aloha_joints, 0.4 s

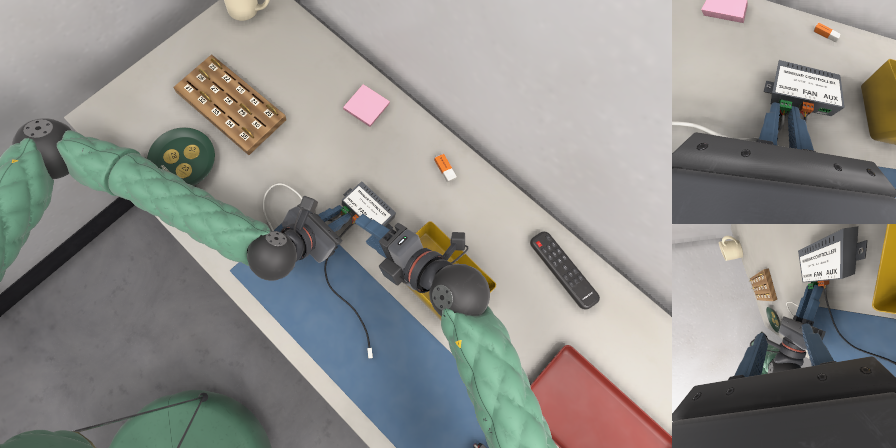R joints 81 56 -83 112 -59 40 47, 750 -99 157, 12 86 -50, -7 -49 -87, 50. L joints 67 33 -83 118 -163 79 78, 783 -11 21, 81 -13 -58, -15 -99 0, 14. Torso joints 609. Camera 507 -217 1012, 24 19 -95, 61 -80 -1
[1.175, 0.579, -1.455, 2.054, -2.849, 1.377, 1.361, 0.13, 1.417, 0.970, -1.456, 1.950, -1.025, 0.691, 0.813, 0.45, 0.609]

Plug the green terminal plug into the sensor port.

[1.172, 0.579, -1.453, 2.055, -2.856, 1.373, 1.365, 0.26, 1.418, 0.971, -1.456, 1.952, -1.026, 0.690, 0.814, 0.45, 0.609]
